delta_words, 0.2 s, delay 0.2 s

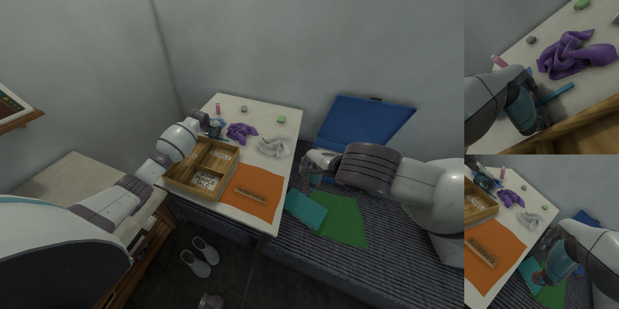R 258 461 291, 0 100 0, 21 0 98, 60, tips 21 18 153, 30 98 154, 6 98 154. L -105 690 751, 0 100 -1, -39 -1 -92, 12, tips 24 -35 133, 26 -81 135, 8 -54 93. Base. Head 22 49. Camera 690, 0 75 66, 100 0 0

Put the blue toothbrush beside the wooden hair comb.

R right 0 open 1t500499500i500500500m500500500 L right 0 close 9t500495500i501508500m500500499 B500500500
